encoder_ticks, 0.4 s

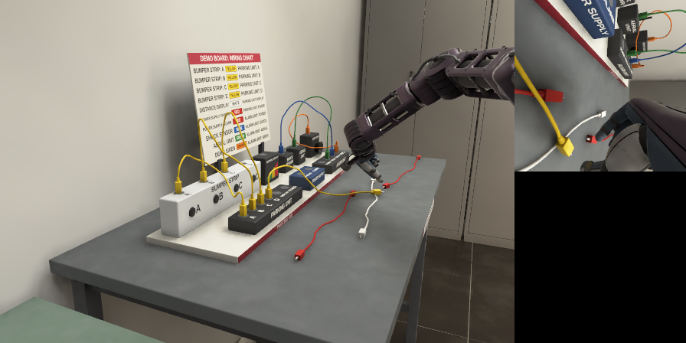R joints 45 94 -91 66 57 -64 65, 130 -730 54, -64 -6 -77, 12 -99 -3, 16, tips 13 19 105, 13 59 106, 6 36 62, -8 34 55, -18 32 50. Torso joints 671. Base. Camera 552 448 396, -6 -96 -26, -100 7 -1
2563,3123,1008,2796,2691,1320,2788,16,13,19,105,13,59,106,6,36,62,-8,34,55,-18,32,50,671,0,0,2048

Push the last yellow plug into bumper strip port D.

2554,3110,998,2780,2696,1338,2797,17,13,19,105,12,59,106,6,37,62,-8,34,55,-18,33,49,671,0,0,2048
